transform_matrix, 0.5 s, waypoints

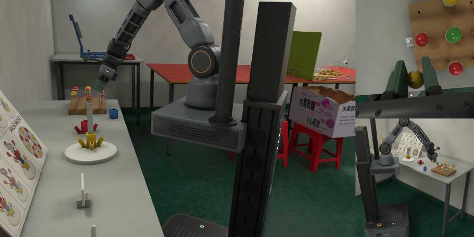R 545 8 119, 32 30 -90, 66 -75 -2, 25. Base. Camera -282 1031 394, 38 -88 -30, -91 -41 5
matrix: 0.679 0.663 0.315 0.545 0.592 -0.748 0.300 0.008 0.435 -0.017 -0.900 0.119; gripper: 0.025
base: 0.000 0.000 0.000

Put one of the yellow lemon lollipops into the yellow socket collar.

matrix: 0.570 0.821 0.029 0.467 0.787 -0.556 0.268 0.192 0.236 -0.130 -0.963 0.132; gripper: 0.023
